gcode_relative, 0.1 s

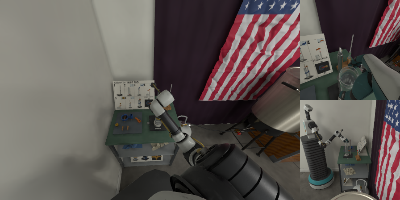R 472 -406 298, 48 12 -87, 25 -97 0, 67, tips 15 6 124, 24 87 126, 7 87 126, -10 40 66, -21 39 59. Base. Head -33 42. Camera 61 -51 799, 62 -41 -67, -55 -84 0

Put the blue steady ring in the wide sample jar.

G91 G1 X-3.5 Y-0.1 Z7.0 A0.0 B0.0 C0.0 S50.8
M100 (thumb) 0.0 -4.0 0.0
M100 (index) 0.0 7.0 0.0
M100 (middle) 0.0 7.0 -1.0
M100 (ring) 0.0 0.9 -1.2
